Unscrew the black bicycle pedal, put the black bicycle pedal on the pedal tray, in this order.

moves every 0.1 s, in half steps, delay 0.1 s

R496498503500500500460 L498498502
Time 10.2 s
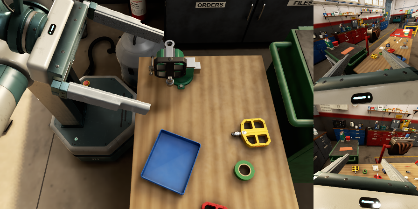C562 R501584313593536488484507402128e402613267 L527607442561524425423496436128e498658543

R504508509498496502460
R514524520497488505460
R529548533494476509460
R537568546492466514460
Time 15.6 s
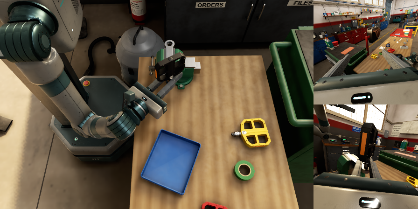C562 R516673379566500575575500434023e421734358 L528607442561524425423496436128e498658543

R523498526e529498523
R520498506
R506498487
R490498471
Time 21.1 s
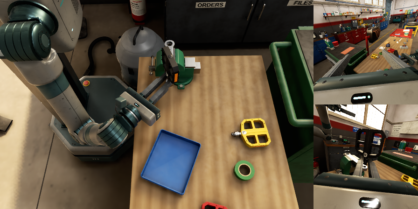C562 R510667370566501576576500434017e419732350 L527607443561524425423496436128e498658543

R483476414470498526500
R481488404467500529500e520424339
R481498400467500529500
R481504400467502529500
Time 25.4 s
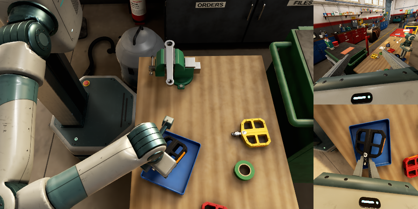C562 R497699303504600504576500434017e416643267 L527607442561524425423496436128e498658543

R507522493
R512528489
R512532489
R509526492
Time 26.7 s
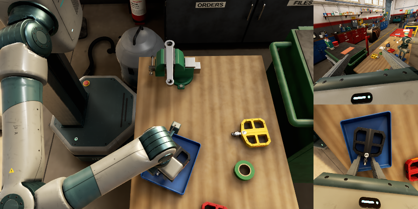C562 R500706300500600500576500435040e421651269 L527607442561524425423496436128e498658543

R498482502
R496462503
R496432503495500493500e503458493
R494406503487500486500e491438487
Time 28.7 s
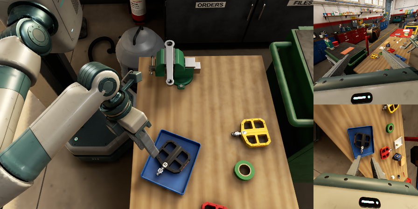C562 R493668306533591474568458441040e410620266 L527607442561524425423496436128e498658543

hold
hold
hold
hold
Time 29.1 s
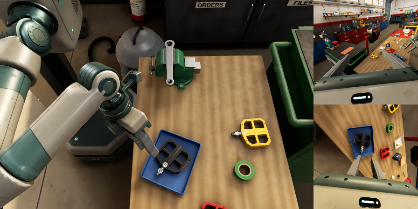C562 R493668306533591474568458441040e410620266 L527607442561524425423496436128e498658543

hold
hold
hold
hold
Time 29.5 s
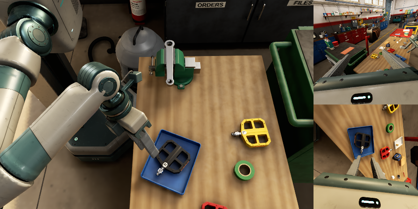C562 R493668306533591474568458441040e410620266 L527607442561524425423496436128e498658543

done
